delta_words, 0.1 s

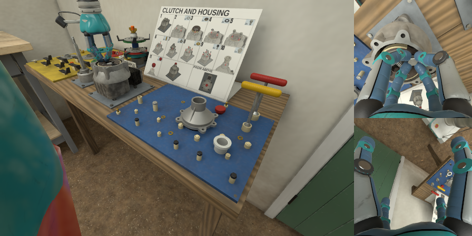R 394 -211 -61, 0 100 0, -68 0 73, 126, tips 0 -73 123, 72 0 123, 0 72 123, -72 0 123. L -251 158 548, -1 100 1, -88 -1 48, 10, tips 0 12 122, 13 0 123, 0 -12 123, -13 0 123. Base. Head 47 37. Camera 1090, 0 61 79, 100 0 0

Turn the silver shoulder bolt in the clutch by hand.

R right 0 L left 1 away 1 cw 29 tipleft 1 close 10t500496498i491500495m500508496r508500496 B500500500 E500500
